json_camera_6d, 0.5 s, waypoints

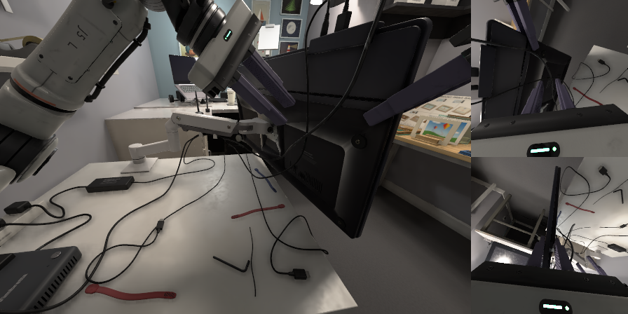R 247 -73 264, -12 27 96, -93 30 -20, 24. L 90 -90 300, 74 48 47, -43 88 -22, 32. Base. Head 7 26. Camera 400, 0 -90 -44
{"right": {"position": [0.247, -0.073, 0.264], "rotation": [0.338, 0.915, -0.219, -0.934, 0.298, -0.199], "gripper": 0.024}, "left": {"position": [0.090, -0.090, 0.300], "rotation": [0.513, 0.040, -0.857, -0.432, 0.875, -0.217], "gripper": 0.032}, "base": [0.000, 0.000, 0.000], "head": [0.122, 0.451]}

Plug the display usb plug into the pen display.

{"right": {"position": [0.247, -0.073, 0.264], "rotation": [0.340, 0.915, -0.219, -0.933, 0.300, -0.198], "gripper": 0.000}, "left": {"position": [0.088, -0.007, 0.305], "rotation": [0.148, 0.500, -0.853, -0.747, 0.622, 0.235], "gripper": 0.032}, "base": [0.000, 0.000, 0.001], "head": [0.122, 0.451]}
